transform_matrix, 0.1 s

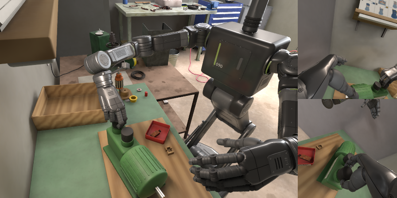R 603 -88 182, 0 0 -100, 6 100 0, 41, tips 15 18 125, 24 74 126, 6 74 125, -10 40 66, -21 39 59. L 566 267 349, 20 -79 -58, -97 -11 -20, 96, tips 15 12 123, 21 -106 124, 4 -106 125, -13 -107 122, -28 -104 102. Base. Camera 831 371 670, -51 -62 -60, -80 60 6
right matrix: -0.998 0.060 -0.001 0.603 0.060 0.998 0.003 -0.088 0.001 0.003 -1.000 0.182; gripper: 0.041; thumb: 0.015 0.018 0.125; index: 0.024 0.074 0.126; middle: 0.006 0.074 0.125; ring: -0.010 0.040 0.066; little: -0.021 0.039 0.059
left matrix: -0.094 -0.975 0.203 0.566 -0.606 -0.106 -0.788 0.267 0.790 -0.198 -0.580 0.349; gripper: 0.096; thumb: 0.015 0.012 0.123; index: 0.021 -0.106 0.124; middle: 0.004 -0.106 0.125; ring: -0.013 -0.107 0.122; little: -0.028 -0.104 0.102
base: 0.000 0.000 0.000

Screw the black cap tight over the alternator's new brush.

right matrix: -0.997 0.077 -0.002 0.603 0.077 0.997 0.001 -0.087 0.002 0.001 -1.000 0.183; gripper: 0.038; thumb: 0.015 0.018 0.124; index: 0.024 0.072 0.126; middle: 0.006 0.073 0.125; little: -0.022 0.039 0.059
left matrix: -0.095 -0.974 0.203 0.566 -0.606 -0.106 -0.788 0.268 0.790 -0.198 -0.581 0.349
